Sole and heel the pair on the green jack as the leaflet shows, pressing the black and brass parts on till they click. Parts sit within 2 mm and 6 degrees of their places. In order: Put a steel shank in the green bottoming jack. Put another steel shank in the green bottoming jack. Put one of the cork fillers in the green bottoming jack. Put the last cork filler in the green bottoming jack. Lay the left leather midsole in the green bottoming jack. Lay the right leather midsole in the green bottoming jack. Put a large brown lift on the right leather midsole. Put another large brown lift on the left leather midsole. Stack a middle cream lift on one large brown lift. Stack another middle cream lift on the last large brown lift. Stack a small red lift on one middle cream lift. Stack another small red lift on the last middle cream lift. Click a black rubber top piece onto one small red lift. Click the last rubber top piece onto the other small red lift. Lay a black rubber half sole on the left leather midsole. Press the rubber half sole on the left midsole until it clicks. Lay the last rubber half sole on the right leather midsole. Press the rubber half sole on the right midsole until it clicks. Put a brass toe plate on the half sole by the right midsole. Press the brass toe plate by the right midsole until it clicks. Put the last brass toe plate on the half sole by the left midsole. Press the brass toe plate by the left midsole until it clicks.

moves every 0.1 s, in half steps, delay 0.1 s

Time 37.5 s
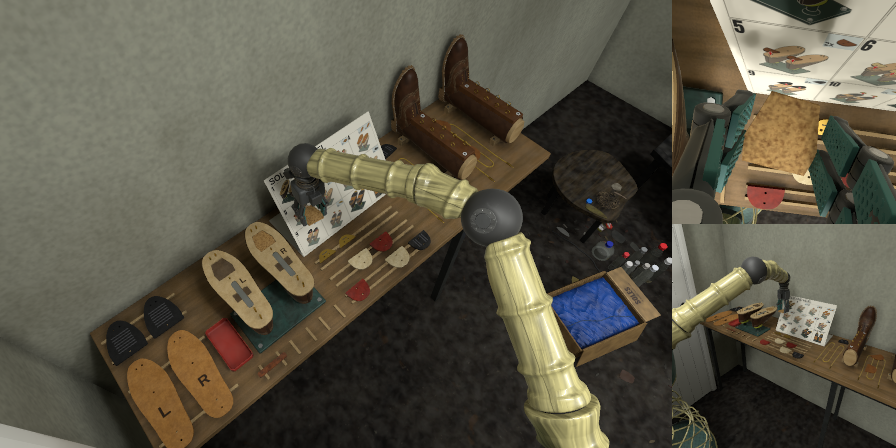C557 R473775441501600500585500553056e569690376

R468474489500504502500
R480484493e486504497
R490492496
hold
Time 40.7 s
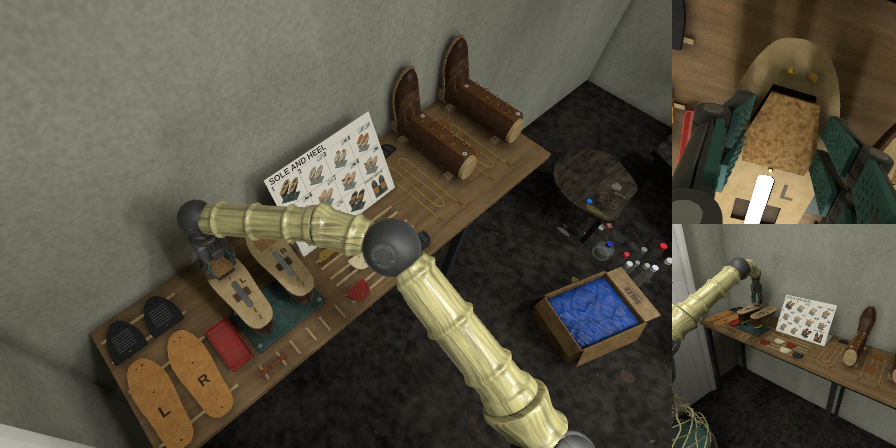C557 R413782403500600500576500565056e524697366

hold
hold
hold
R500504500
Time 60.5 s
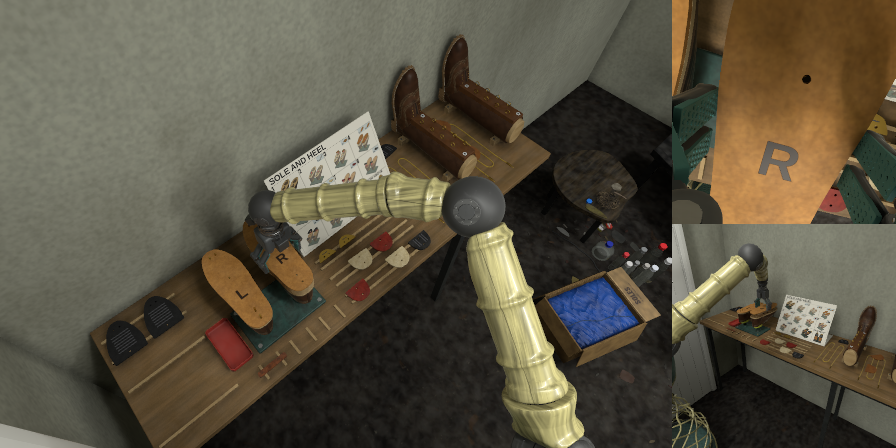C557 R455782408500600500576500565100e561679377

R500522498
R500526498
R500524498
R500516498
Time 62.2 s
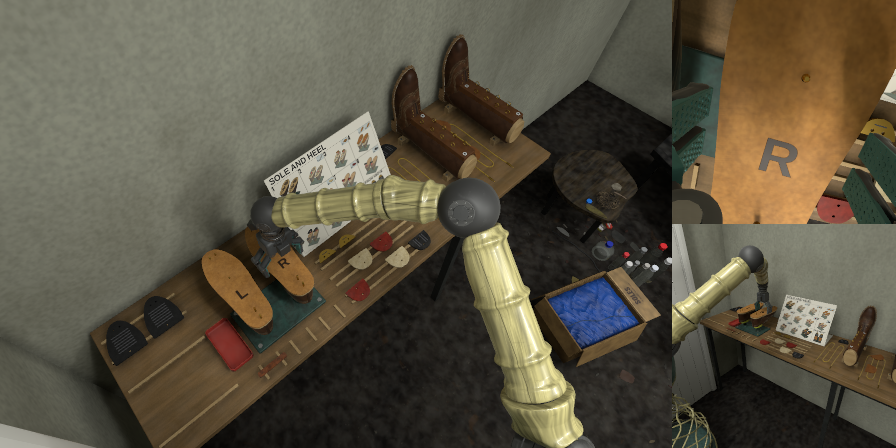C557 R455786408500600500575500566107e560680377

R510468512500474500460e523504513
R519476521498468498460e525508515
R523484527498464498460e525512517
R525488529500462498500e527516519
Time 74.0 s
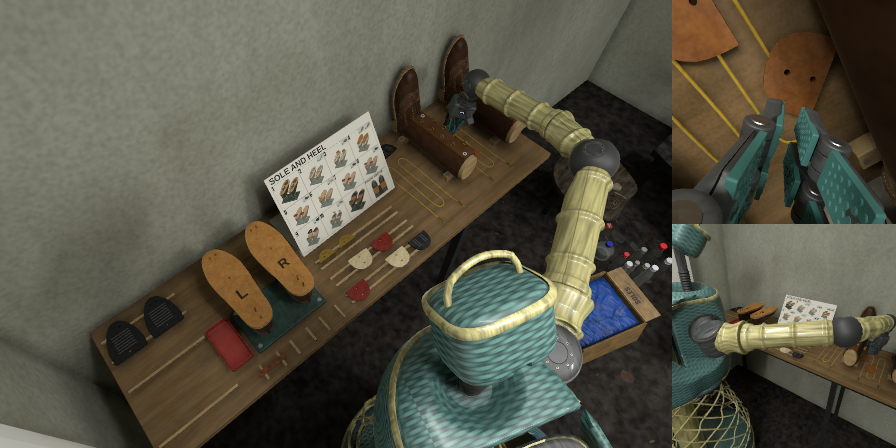C557 R597812554478597505403478509012e662730446

R484524491494498508500
R492514496
hold
hold
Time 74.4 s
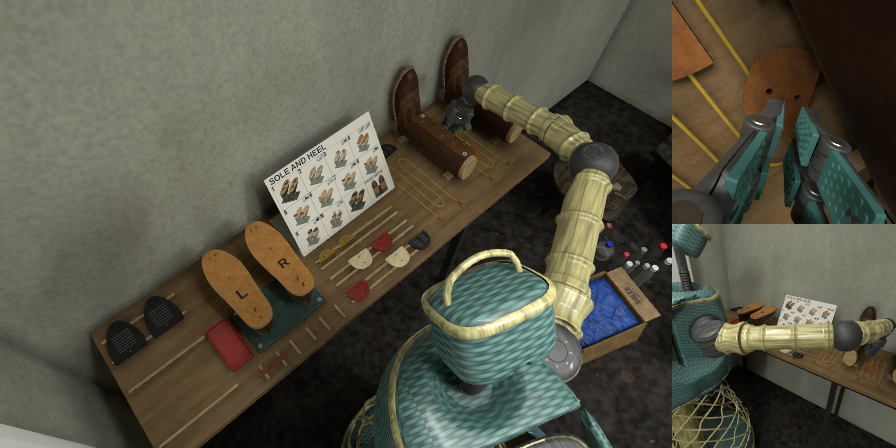C557 R595815552474597503404474509012e662732446

hold
R494512500
R490522502
R490524502
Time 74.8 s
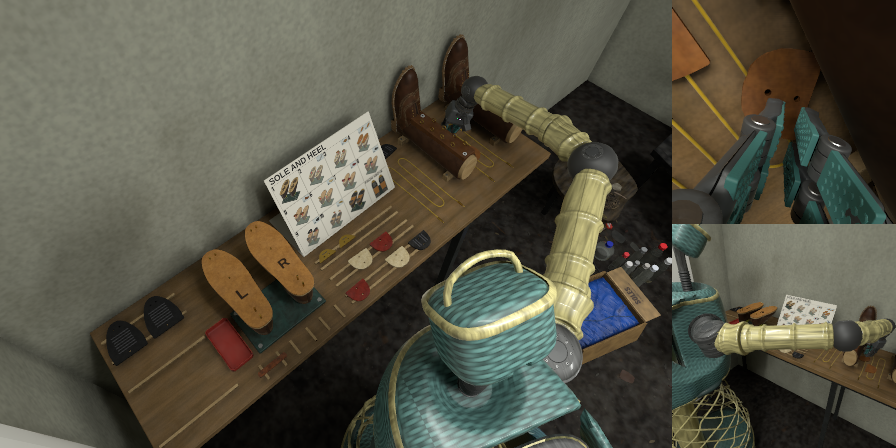C557 R594818553474597503404474509012e661733447

R492518500
R496510498
R498502500
R500502506
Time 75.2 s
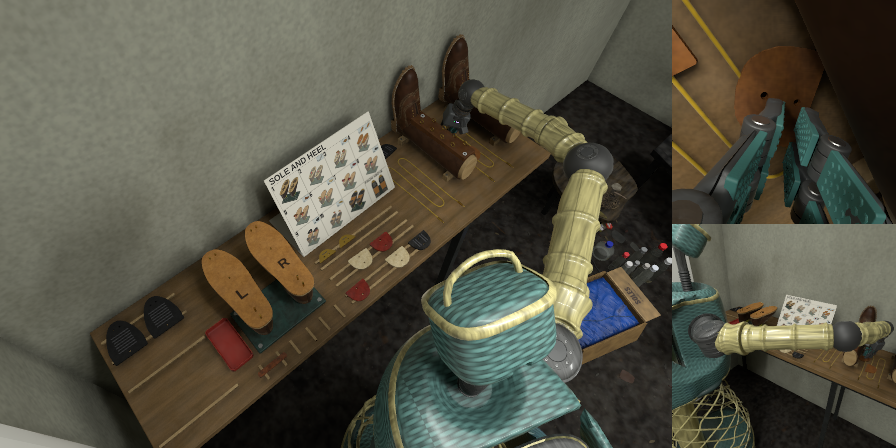C557 R594820553474597503404474509012e660734447

R503502516
R509504530
R512504542500500500500
R514504549
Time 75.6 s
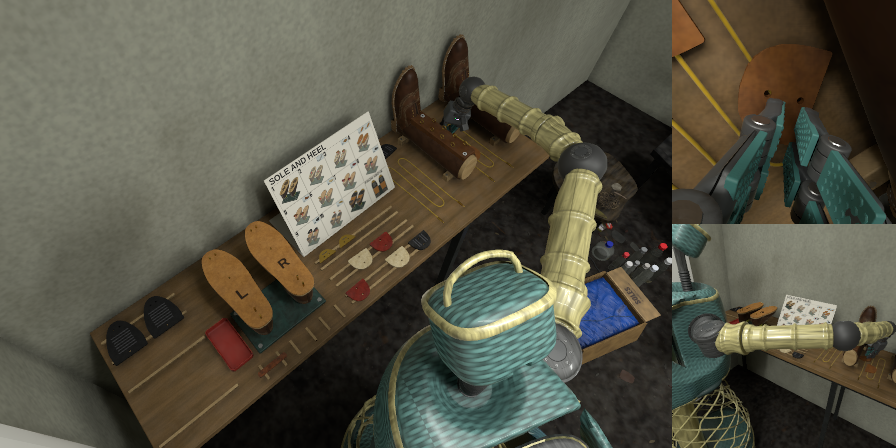C557 R595820559474597502404474509012e655736450

R514504553
R514504551
R512504548
R510504536
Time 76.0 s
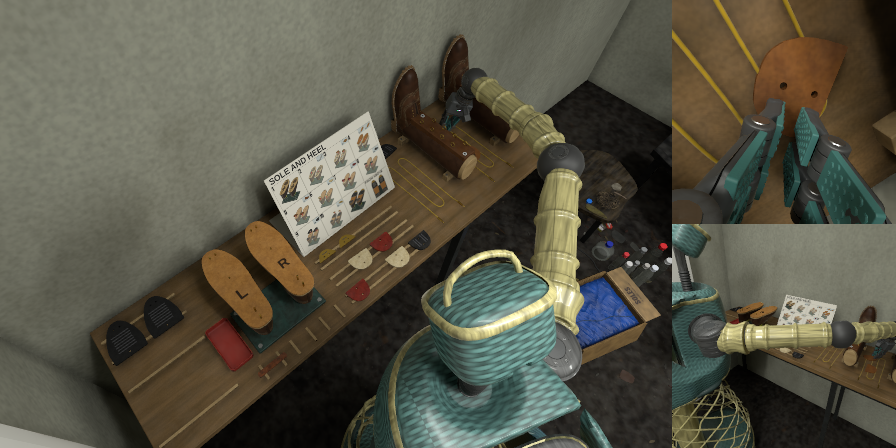C557 R599820570474597502404474509012e643742454

R505504524
R505500512
R504494504
R504484500
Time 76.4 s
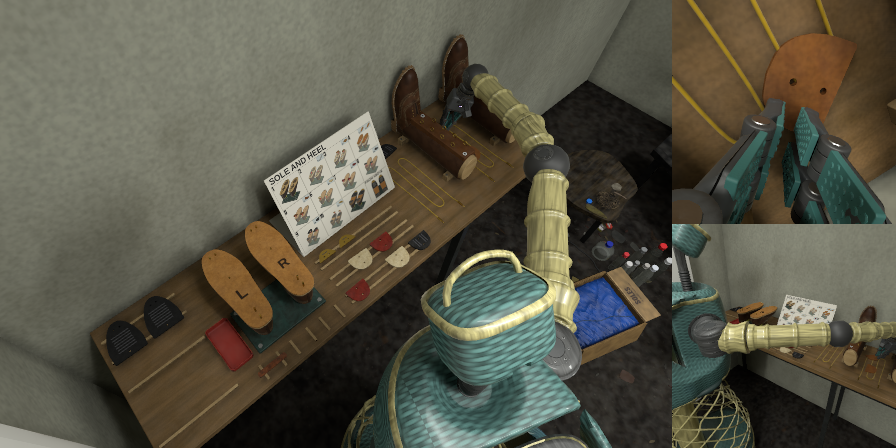C557 R600820573474597502404474509012e639744456

R504478498
R502478496502500496500
R500484494504500492500
R502480492507502488500e526470491
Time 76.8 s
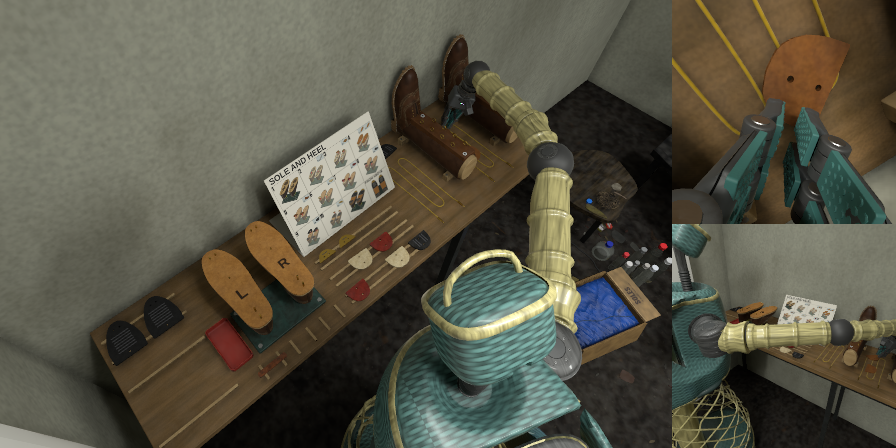C557 R600816572477597503403477509012e641740455

R504474490511502482540e530462489
R502476490513502477540
R500486492513502475540
R500504496511502480530
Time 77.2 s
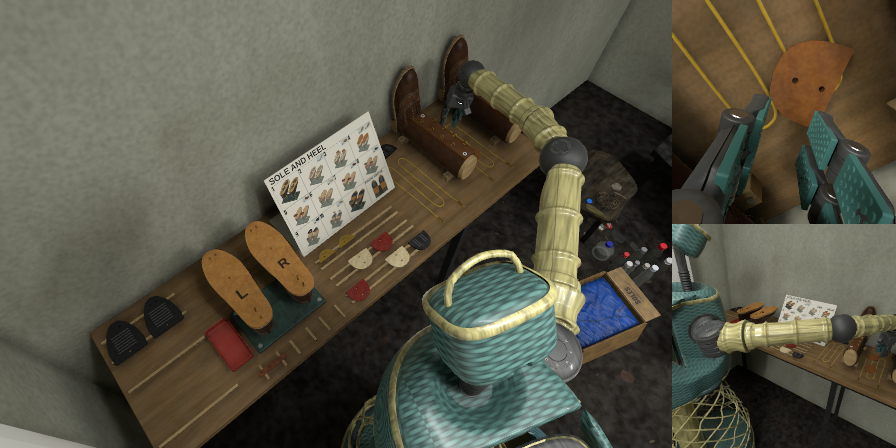C557 R601812571492599513401491509055e645732452

R502516500509500484500
R502520502505500488500
R500518502
hold
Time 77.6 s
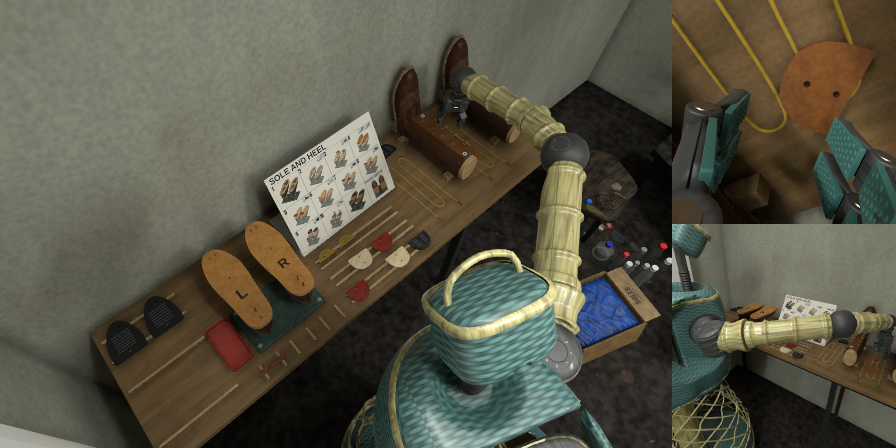C557 R602816571501599517400500509063e644730453

R500502500
hold
hold
R482500489490506500500
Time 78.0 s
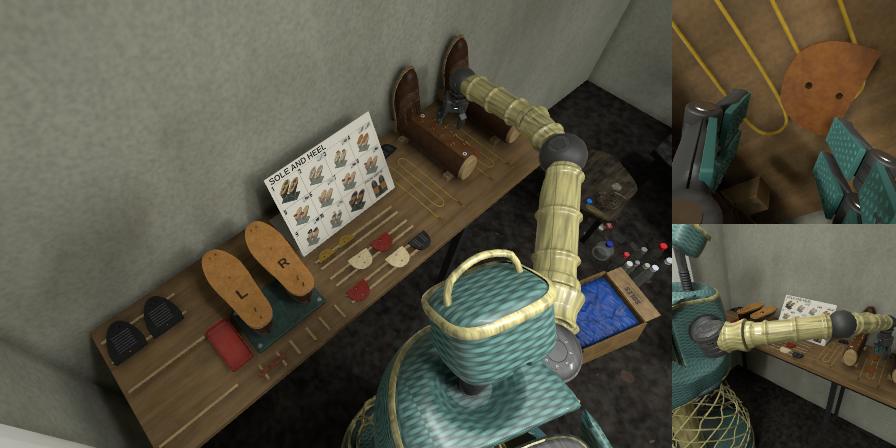C557 R602817571501599517400500509063e644731453

R469504481482510501500
R473508487486508501500
R490508496
R502508500
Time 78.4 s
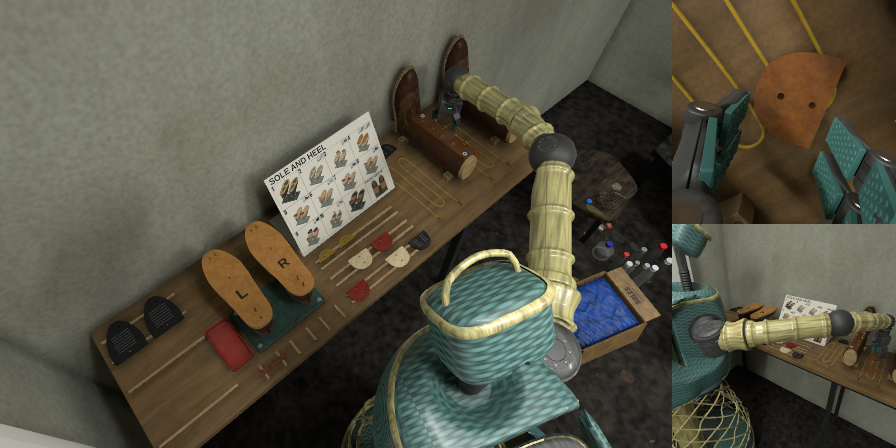C557 R597818569501600508401500515063e638732454

R502512500
R498514500
R498512500
R500506500
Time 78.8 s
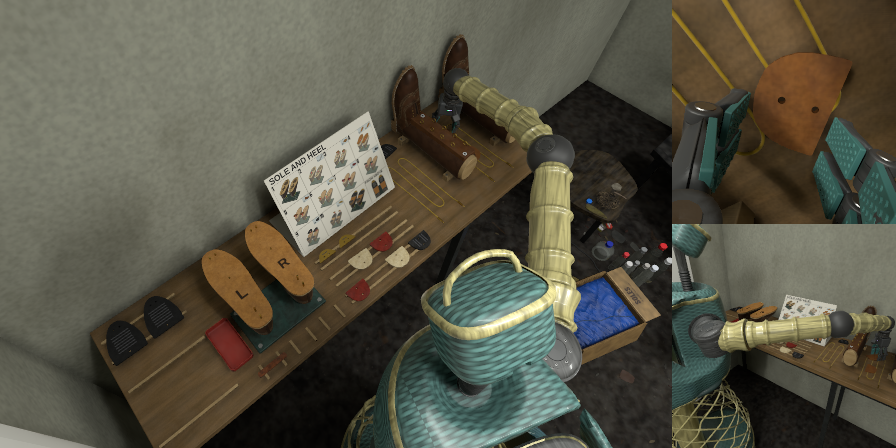C557 R597821569501600508401500515063e637734455

R500502500
hold
R498498498500500500486
hold
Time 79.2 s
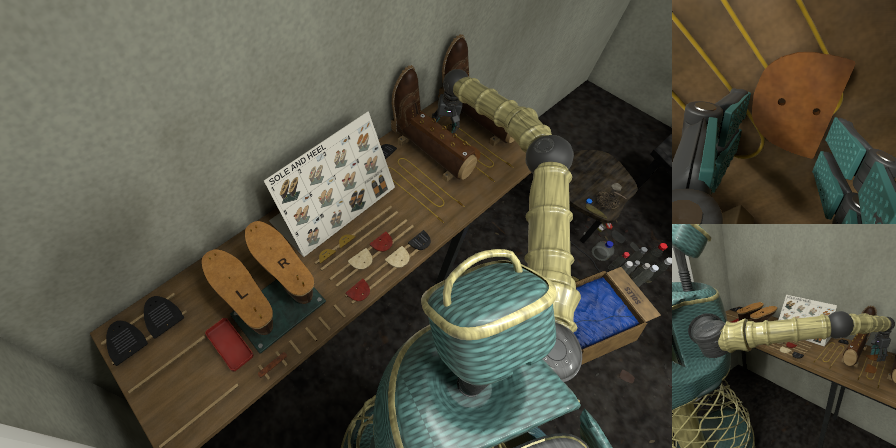C557 R598822569501600508401500515061e637735455

hold
hold
hold
R500498500502500500491
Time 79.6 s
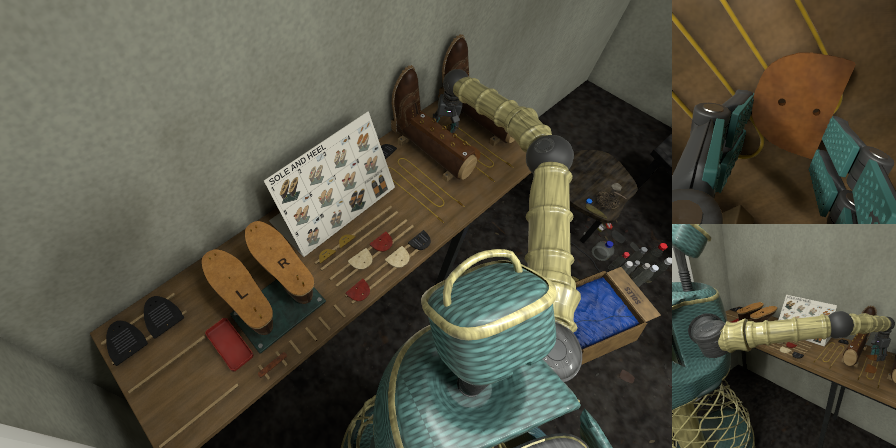C557 R598822569501600508401500515056e637735455

hold
R500500498500500500500
hold
R498496498
